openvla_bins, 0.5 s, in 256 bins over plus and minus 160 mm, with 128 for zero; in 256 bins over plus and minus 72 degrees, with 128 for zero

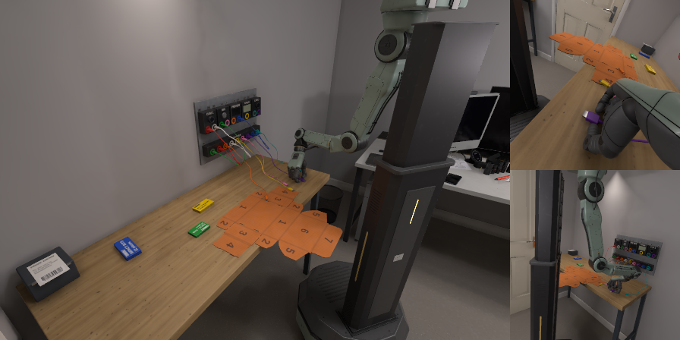R 256 62 1416, 20 93 31, -61 36 -71, 15, tips 23 32 128, 23 80 130, 8 52 89, -14 49 79. Base. Camera 689, 0 -89 -45

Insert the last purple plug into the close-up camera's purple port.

128 128 128 128 128 128 21 128 131 128 128 124 128 128 128 128 128 128 128 128 128 128
